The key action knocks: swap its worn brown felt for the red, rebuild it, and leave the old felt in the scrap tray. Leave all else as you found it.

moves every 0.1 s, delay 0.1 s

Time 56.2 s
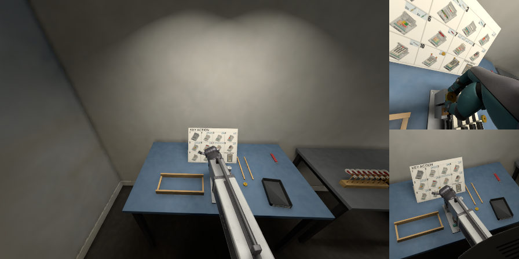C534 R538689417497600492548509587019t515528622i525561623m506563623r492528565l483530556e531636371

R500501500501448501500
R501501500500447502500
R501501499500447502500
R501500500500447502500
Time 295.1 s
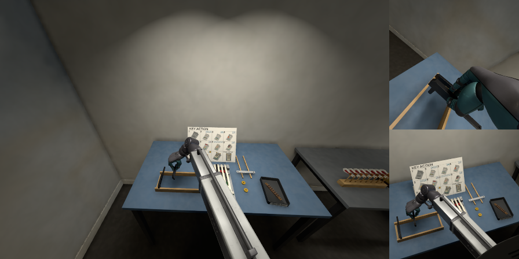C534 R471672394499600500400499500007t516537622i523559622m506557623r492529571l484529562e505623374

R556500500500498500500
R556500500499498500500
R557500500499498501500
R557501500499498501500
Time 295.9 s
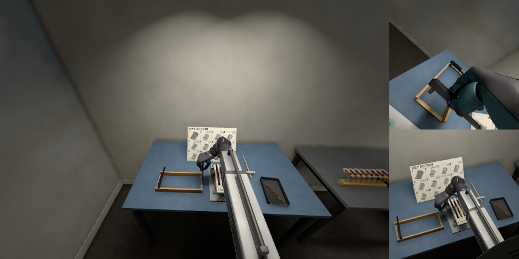C534 R517672393496600499400496495007t516537622i523559622m506557623r492529571l484529562e544624374

R556501500499498500500
R555501500499498500500
R549501500499498500500
R540503500
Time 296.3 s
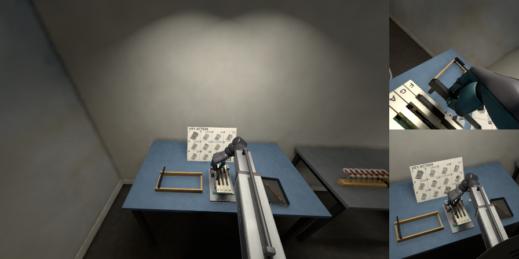C534 R540672392495600499400495492007t516537622i523559622m506557623r492529571l484529562e564624374

R524507501499499500500
R510510501
R503507501
hold
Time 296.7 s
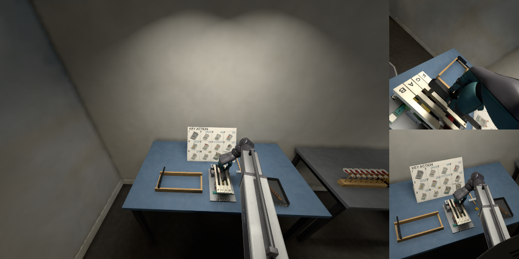C534 R548675392494600498401494491007t516537622i523559622m506557623r492529571l484529562e573626375

hold
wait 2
R500504501501501500500
R499508501
R499510500500501500500
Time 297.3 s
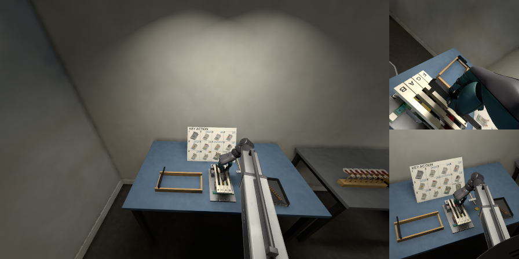C534 R548676392495600499400495492007t516537622i523559622m506557623r492529571l484529562e573627375

R500512500498501500500
R501515501497500500500
R501517502497500500500
R500514501
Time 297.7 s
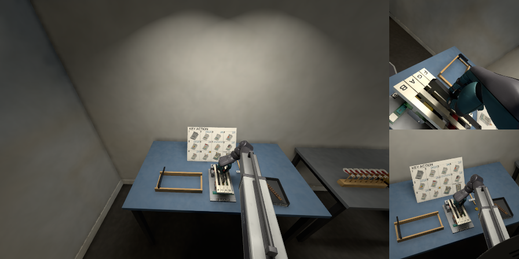C534 R548681392495600497400495493007t516537622i523559622m506557623r492529571l484529562e573632376

R500509501
R500505501
R501504501
R501503500
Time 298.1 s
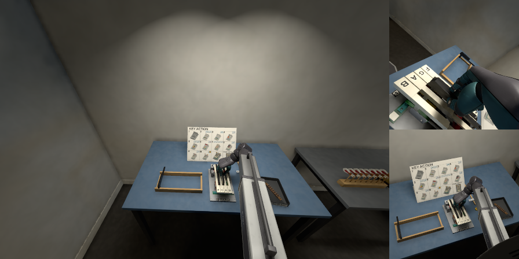C534 R548685393495600495400494493007t516537622i523559622m506557623r492529571l484529562e573636376

R501502500
R500502499
hold
R500501500
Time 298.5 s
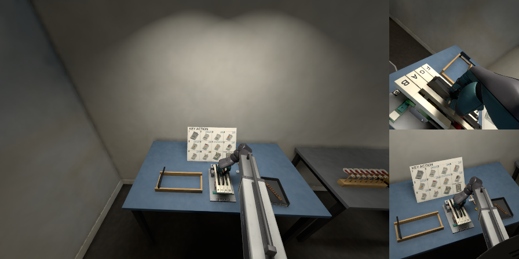C534 R548686392495600495400494493007t516537622i523559622m506557623r492529571l484529562e573636376

R501501502
hold
R500501502
R500503501
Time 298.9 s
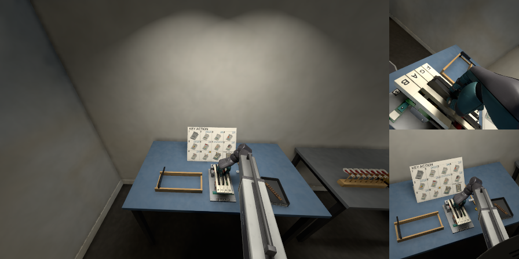C534 R548687393495600495400494493007t516537622i523559622m506557623r492529571l484529562e573637377

R500504500501500500500
R501505500502500500500
R501504500
R501503500
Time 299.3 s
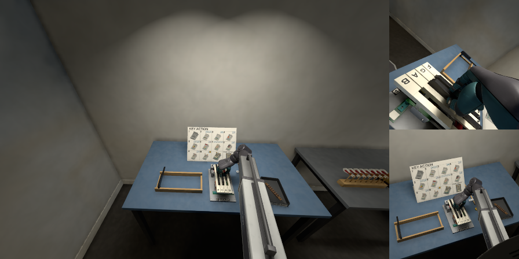C534 R548688392495600497400495493007t516537622i523559622m506557623r492529571l484529562e573638376

R501502500501499500500
R500502500501500500500
R499501501501501500500
R500501501
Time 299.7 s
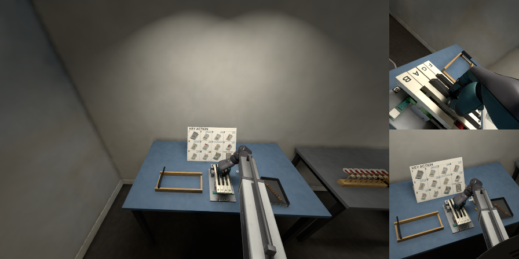C534 R548689392495600498400495492007t516537622i523559622m506557623r492529571l484529562e573639375

hold
hold
R500501500501500500500
hold
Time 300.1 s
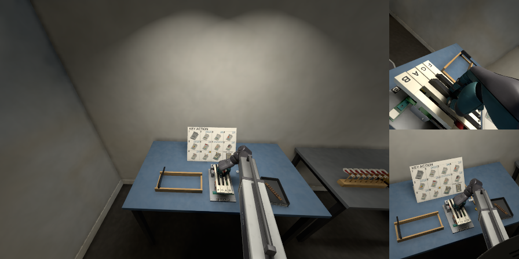C534 R548689392495600499400495493007t516537622i523559622m506557623r492529571l484529562e573639375

hold
R501500501
hold
hold
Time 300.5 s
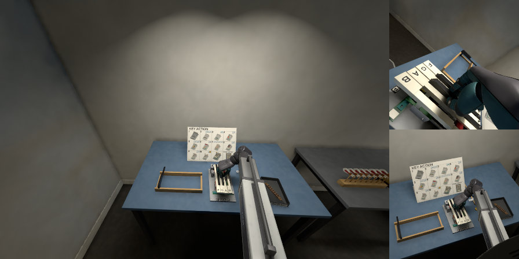C534 R548689392495600500400495493007t516537622i523559622m506557623r492529571l484529562e573639374

hold
Rt500505498i500498499m500497498r500500499l500500501
Rt501500500i500501500m500501500r500499500l499500500
R500501500t500499500r500500499l501500500
Ri500501500r500500499l501500500
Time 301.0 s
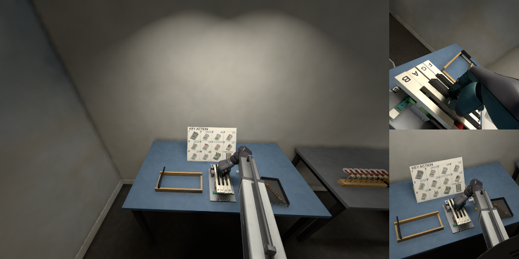C534 R548689392495600500400495493008t516536622i523560622m506558623r492528572l484529562e573639374

Rt500499500i500501500m500501500
R501501501t500499500m500502500
Rt500497500i500503500m500504500
Rt500496500i500502500m500504500
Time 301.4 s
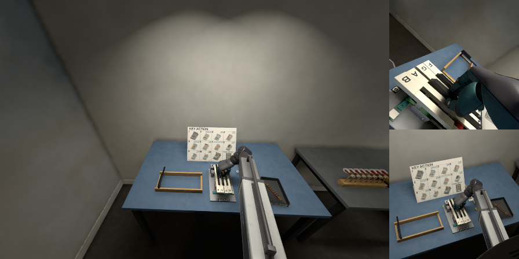C534 R548690392495600500400495493010t516535622i523561623m506559623r492528571l484529562e573639374

Rt499496500m500504500
hold
Rt499497500
Rm500501501
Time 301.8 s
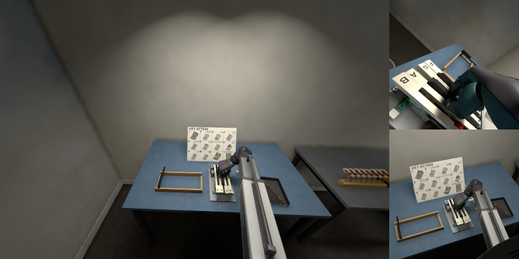C534 R548690392495600500400495493016t516532621i523563623m506563622r492528571l484529562e573639374

hold
Rt499499500
hold
Rt500501500
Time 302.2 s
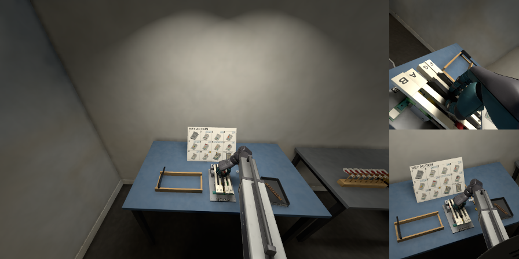C534 R548690392495600500400495493018t516530621i523563623m506563623r492528571l484529562e573639374

Rm500500501
R501497501t500499501i500501500m500503500r500501502l499500503
R501489501t499498501i500502500m500504500r499502505l499502506
R493484501l499502505
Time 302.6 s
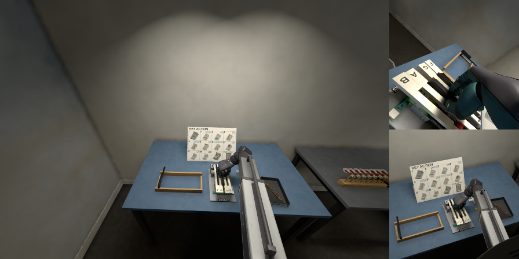C534 R548689392495600500400495493017t515531621i523563623m506563623r492529572l484529562e573638374

R477484501m500501500l499501504
R461489501500501500500t500501500m500499500r500501502
R450495501l500501503
R444499501500502499500l500501502
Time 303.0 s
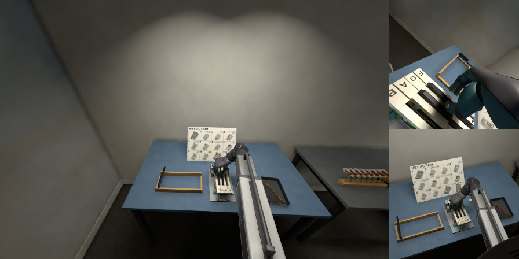C534 R539683393495600500400495493021t515529622i523565623m506566623r491531577l482531567e566633374

R442500502
R443500502500502500500l500501502
R443500502500502500500
R443500501
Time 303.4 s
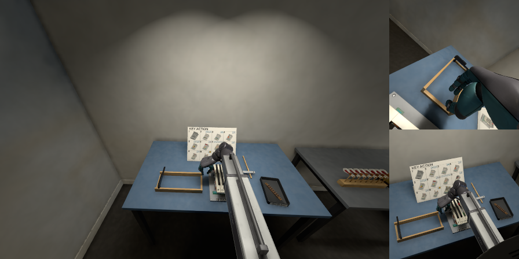C534 R516683393497600500400497496020t515530622i523565623m506565623r491531578l482531569e545633374

R443501501500502500500
R443501502
R443500502501502500500
R443500502501502500500
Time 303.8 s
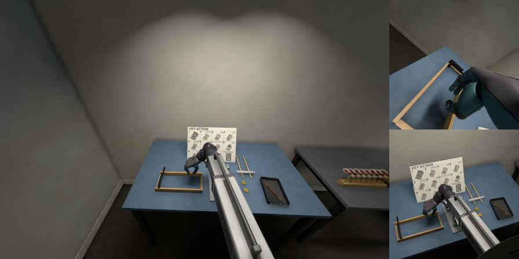C534 R492683393498600499400498498020t515530622i523565623m506565623r491531578l482532570e525632374

R443500501500502500500
R443500502500502500500
R444501502
R443501502501502500500
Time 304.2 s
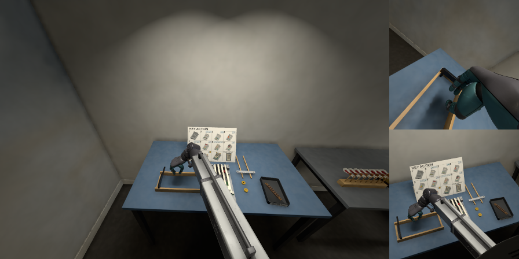C534 R467683394500600499400500501020t515530622i523565623m506565623r491531578l482532570e504632374

R443501502
R452507502
R467520501500501501500
R483525501
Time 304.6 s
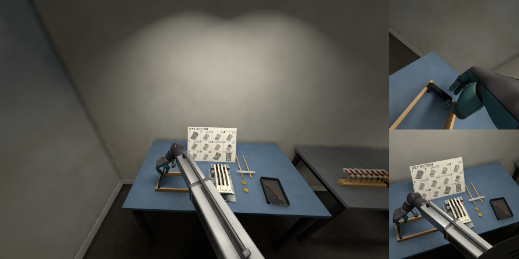C534 R445684395500600500400500502020t515530622i523565623m506565623r491531578l482532570e484633376

R494520501
R500513500
hold
hold
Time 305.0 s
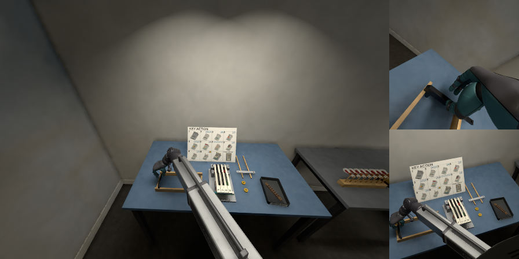C534 R440692394500600500400500503020t515530622i523565623m506565623r491531578l482532570e480640376

R501500501
hold
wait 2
R501508501500500499500
R500515502
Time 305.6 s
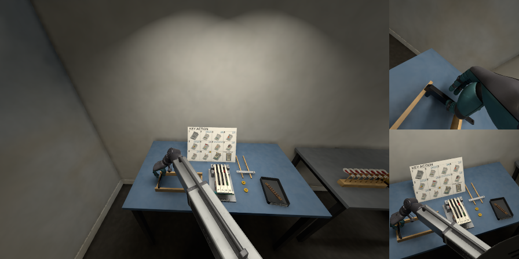C534 R440693395500600500400500503020t515530622i523565623m506565623r491531578l482532570e480641376

R500517502
R501513501
hold
R501502500
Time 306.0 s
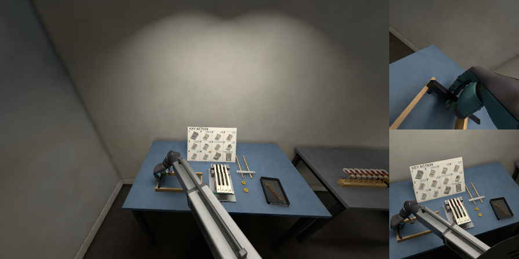C534 R440699395501600500400501503020t515530622i523565623m506565623r491531578l482532570e479646376

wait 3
Rt500504500i500499501m500496500
Rt500505500i500498500m500495500
Rt500505500i500496500m500495500
Rt500504500i500495499m500495500
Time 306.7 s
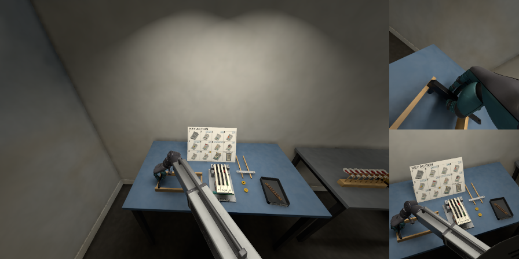C534 R440700395501600500400501503015t515533622i523564623m506562623r491531578l482532570e479646376

Rt500504500m500495500
Rt500499500i500497500m500499500
hold
hold
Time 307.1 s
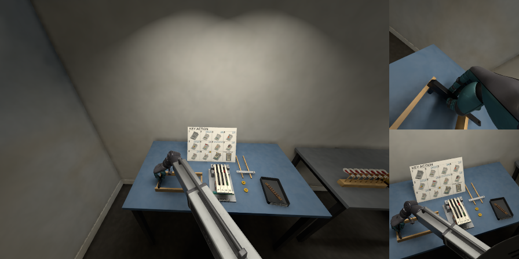C534 R440700395501600500400501503009t515535623i523560622m506559624r491531578l482532570e479646376

Ri500497499
Rt500501500i500496499
Ri501500500
Rt501506498i500501500m500497499r500500499
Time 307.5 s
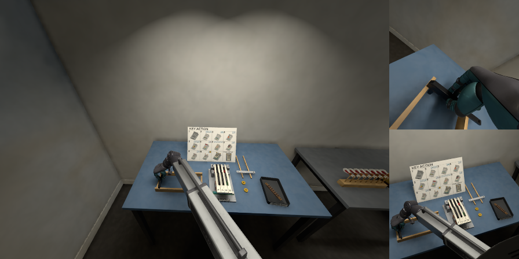C534 R440700395501600500400501503010t515534622i523558622m506559623r491531578l482532570e479646376

Rt501511496i499499500m500495498r500499496l501500498
Rt501513495i499495499m500493497l501499496
Rt501511496r500499496l502499496
Ri499493498m499493497r500499496l502499496
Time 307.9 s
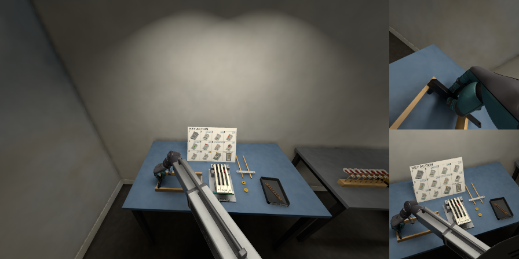C534 R440700395501600500400501503007t515537621i524559622m506558623r492531576l483532568e479646376

Rr500499496l501499496
Rr500499496l501499496
Rr500499496l501499496
Rl501500501
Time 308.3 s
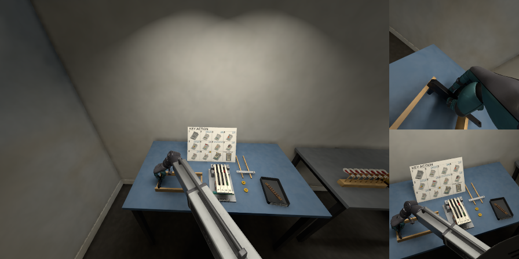C534 R440700395501600500400501503007t515536622i524558622m506558623r492529572l484530562e479646376

hold
hold
hold
Rl501500502
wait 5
R501490501
R501479501
R501469500
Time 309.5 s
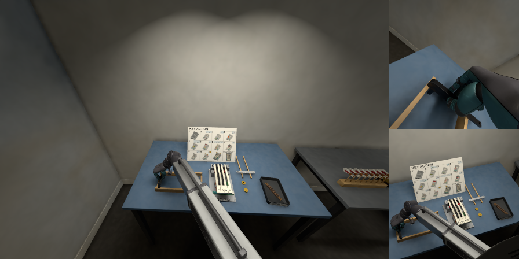C534 R440698395501600500400501503007t515536622i524558622m506558623r492529571l484530562e480645376

R501465500
R501471501
R501481501
R501491501
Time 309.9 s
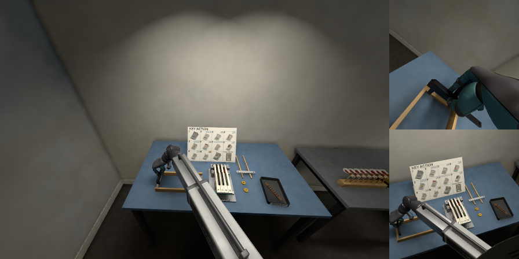C534 R440686395501600500400501503007t515536622i524558622m506558623r492529571l484529562e480634376

hold
hold
R500490500501500500500
R503479500503500500500
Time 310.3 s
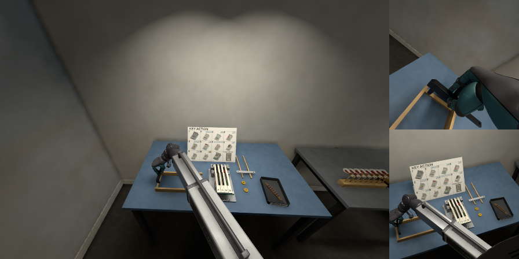C534 R440683395501600500400501503007t515536622i524558622m506558623r492529571l484529562e480632376

R515473500
R530474500501500501500
R545483500
R555493500500499500500
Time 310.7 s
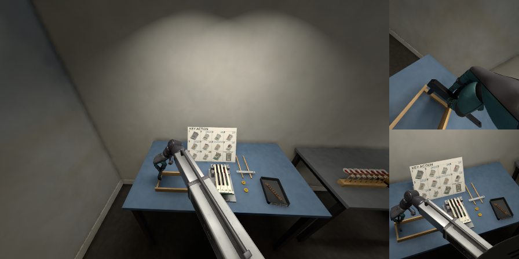C534 R446674395500600503400500503007t515536622i524558622m506558623r492529571l484529562e485624374

R559499499
R559500499
R559500500
R559500500499499499500
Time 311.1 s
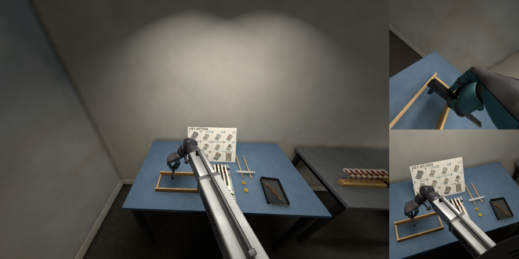C534 R469672394500600504400500502007t515536622i524558622m506558623r492529571l484529562e505623372

R559500500
R560500500499499500500
R560500500
R560500500499499499500
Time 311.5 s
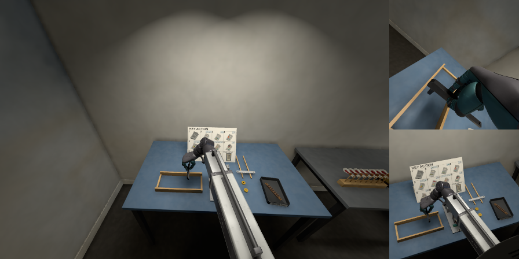C534 R493672394499600503400499502007t515536622i524558622m506558623r492529571l484529562e526623371

R559500500499499499500
R560500500
R560500500499499500500
R559500500
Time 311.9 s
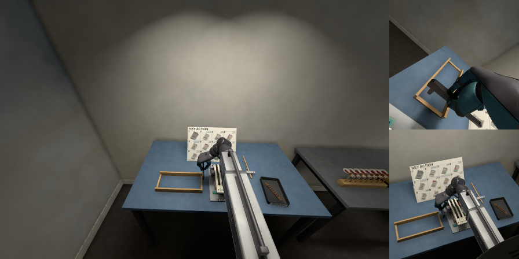C534 R518672393499600503400499501007t515536622i524558622m506558623r492529571l484529562e546623371

R560501500499499500500
R559501499
R554501500500499500500
R545502500
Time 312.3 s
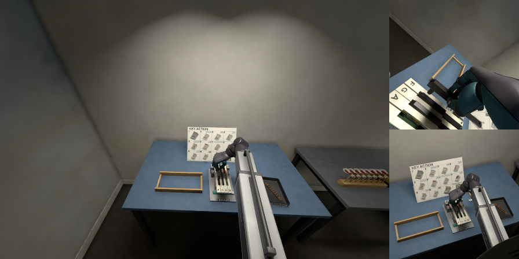C534 R542672392498600502400498499007t515536622i524558622m506558623r492529571l484529562e567623371

R528506501499500500500
R513510501499500500500
R503508501
hold
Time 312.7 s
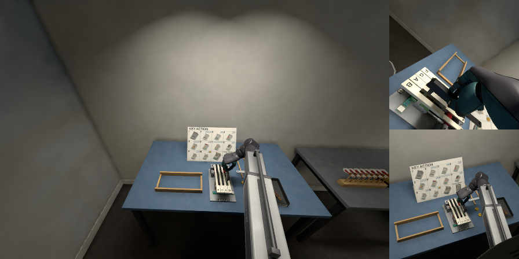C534 R555674392497600502400497499007t515536622i524558622m506558623r492529571l484529562e578625372

hold
hold
hold
R500504501498500499500
R500508501497500499500
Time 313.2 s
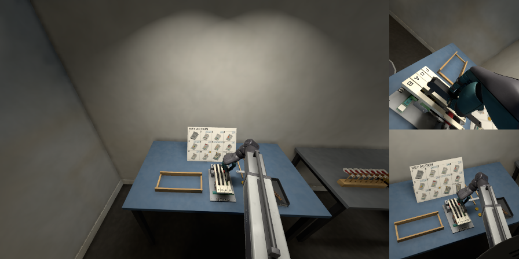C534 R555675392498600502400498499007t515536622i524558622m506558623r492529571l484529562e578626372

R500510501
R500512501498500500500
R500515501497500500500
R500518502497500500500
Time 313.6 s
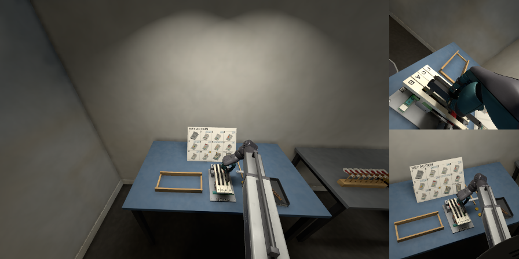C534 R555679392499600498400499499007t515536622i524558622m506558623r492529571l484529562e577629373

R501515502498500500500
R501511501
R500506500
R500504500
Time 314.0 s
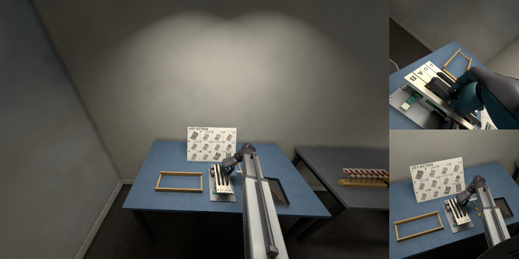C534 R555685393499600495400499499007t515536622i524558622m506558623r492529571l484529562e577634375

hold
R501502500
hold
R500502499
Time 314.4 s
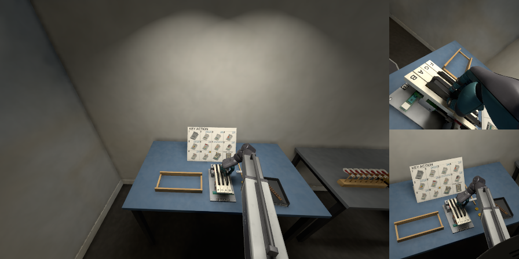C534 R555686392499600495400499499007t515536622i524558622m506558623r492529571l484529562e577635375

R500501500
R500501501500501500500
R501501503
R501502503
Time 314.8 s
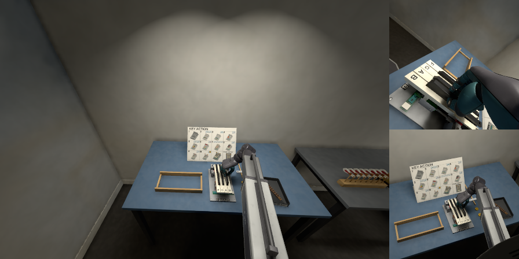C534 R555687392499600495400499499007t515536622i524558622m506558623r492529571l484529562e577636375

R500503501500499500500
R500504500501499500500
R500505500
R501505500502500500500
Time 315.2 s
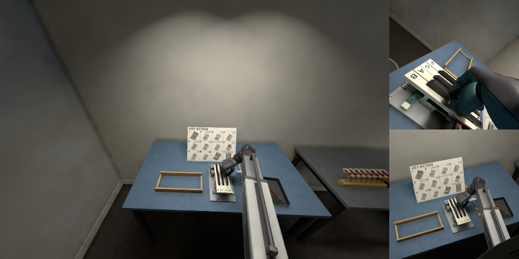C534 R555688393499600496400499499007t516536622i524558622m506558623r492529571l484529562e577637375

R501504500
R501502500
hold
R499501501501501500500
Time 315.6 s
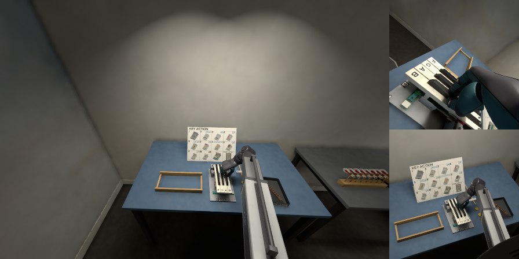C534 R555689392499600497400499499007t515536622i524558622m506558623r492529571l484529562e577638374

hold
R500501500501500500500
hold
hold
